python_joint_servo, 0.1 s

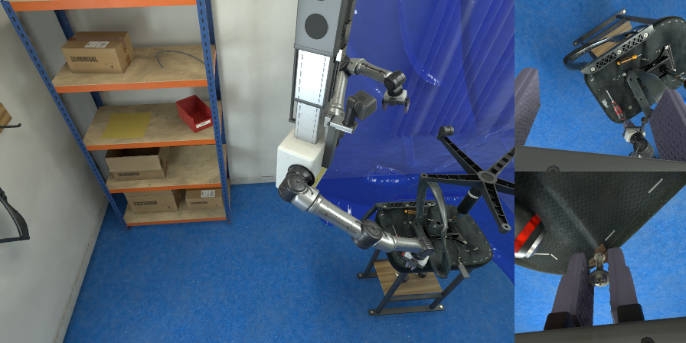R joints 69 -1 -102 37 -94 66 -43, 635 -29 107, 0 0 -100, 99 -11 0, 16. L joints 35 124 -5 128 115 -90 -67, 283 451 640, 25 22 -94, 97 -9 24, 94. Torso joints 372. Base. Camera 385 -1086 1585, -37 60 -72, 86 51 -1
right.servo_j([1.207, -0.015, -1.785, 0.640, -1.638, 1.157, -0.747])
right.gripper.move(0.016)
left.servo_j([0.606, 2.172, -0.080, 2.232, 2.008, -1.571, -1.161])
left.gripper.move(0.094)
torso.move(0.372)
base.move(0.000, 0.000, 0.000)

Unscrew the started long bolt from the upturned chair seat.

right.servo_j([1.209, -0.011, -1.790, 0.651, -1.635, 1.153, -1.222])
right.gripper.move(0.012)
left.servo_j([0.608, 2.172, -0.081, 2.233, 2.008, -1.571, -1.161])
